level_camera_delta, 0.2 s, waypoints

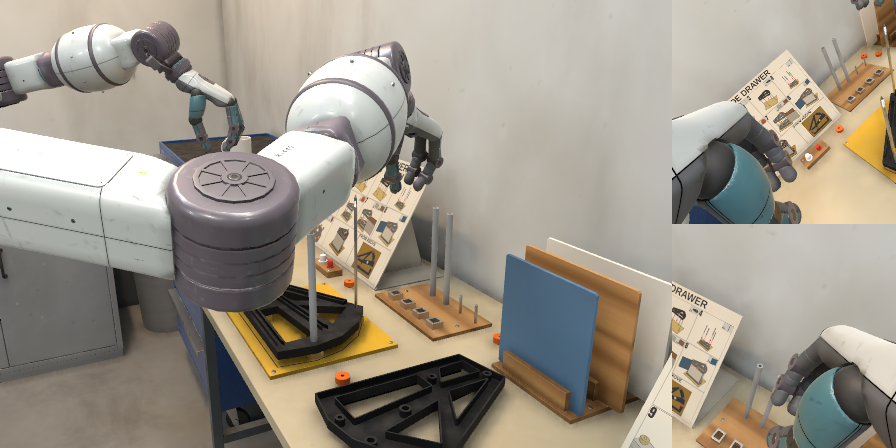R 124 246 1054, -9 96 27, 82 -8 57, 22, tips 22 37 153, 34 79 155, 9 80 154. L -276 222 1345, 0 100 0, -98 0 -18, 22, tips 21 -37 153, 33 -79 155, 9 -80 155. Base. Camera 547, 0 30 96, 100 1 0

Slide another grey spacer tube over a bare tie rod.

R550520510502500497499t500499500i500500500m500501500 L500500500500499500499t500500500i500500500m500500500 B500500500
